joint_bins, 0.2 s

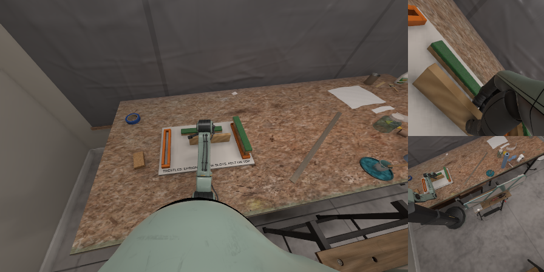R joints 10 21 98 -7 -80 -15, 692 -128 885, 0 -26 -96, 100 -2 0, 13, tips 20 36 149, 27 69 150, 5 69 150, -17 68 146. Torso joints 628. Base. Head -8 50. Camera 106 -11 1604, 63 -9 -77, -14 -99 0

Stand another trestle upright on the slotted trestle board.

128 128 128 128 128 128 1 128 128 128 128 128 128 128 128 128 129 128 127 128 128 128 128 128 128
